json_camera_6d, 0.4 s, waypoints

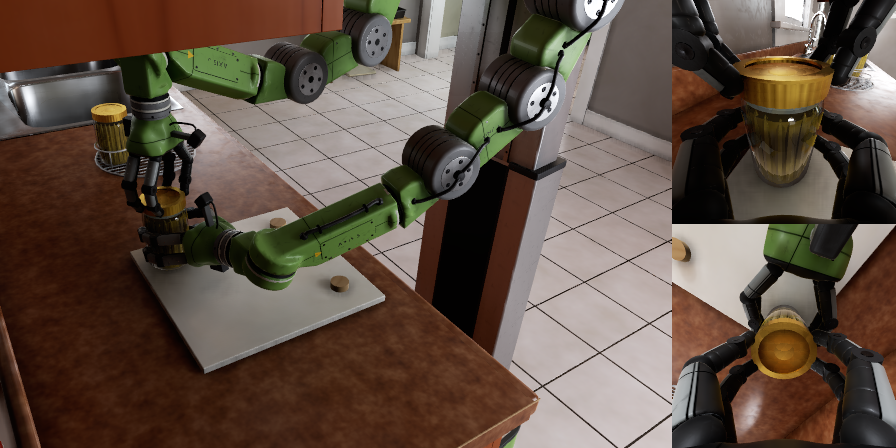R -293 -46 1016, -4 85 53, -34 49 -81, 59, tips 19 -37 146, 18 38 146, -18 38 146, -18 -37 146. L -295 12 1055, -80 -16 58, 59 -41 70, 66, tips 18 39 146, 18 -43 147, -18 -44 147, -18 40 146. Base. Camera 1555, 4 -85 -53
{"right": {"position": [-0.293, -0.046, 1.016], "rotation": [0.940, 0.215, -0.264, -0.338, 0.487, -0.805], "gripper": 0.059, "thumb": [0.019, -0.037, 0.146], "index": [0.018, 0.038, 0.146], "middle": [-0.018, 0.038, 0.146], "ring": [-0.018, -0.037, 0.146]}, "left": {"position": [-0.295, 0.012, 1.055], "rotation": [-0.125, -0.899, -0.419, 0.593, -0.406, 0.696], "gripper": 0.066, "thumb": [0.018, 0.039, 0.146], "index": [0.018, -0.043, 0.147], "middle": [-0.018, -0.044, 0.147], "ring": [-0.018, 0.040, 0.146]}, "base": [0.000, 0.000, 0.000]}

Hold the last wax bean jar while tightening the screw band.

{"right": {"position": [-0.294, -0.044, 1.018], "rotation": [0.300, 0.521, -0.799, -0.953, 0.126, -0.276], "gripper": 0.044, "thumb": [0.018, -0.013, 0.140], "index": [0.018, 0.003, 0.135], "middle": [-0.018, 0.000, 0.134], "ring": [-0.018, -0.001, 0.135]}, "left": {"position": [-0.294, 0.013, 1.055], "rotation": [-0.126, -0.899, -0.419, 0.592, -0.407, 0.696], "gripper": 0.051, "thumb": [0.018, 0.013, 0.140], "index": [0.018, 0.001, 0.134], "middle": [-0.018, -0.002, 0.135], "ring": [-0.018, -0.001, 0.134]}, "base": [0.000, 0.000, 0.000]}
